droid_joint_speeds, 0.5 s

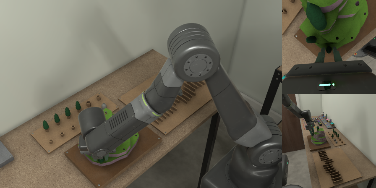R joints -54 42 90 -15 50 104, 439 338 56, 15 -13 -98, -64 -76 0, 27. Torso joints 467. Base. Camera -143 697 972, 53 -50 -68, -69 -72 -1

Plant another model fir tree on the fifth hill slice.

[0.11, -0.24, -0.26, 0.07, 0.46, -0.27, 0.73, 0.000, 0.000, 0.000, 0.000]
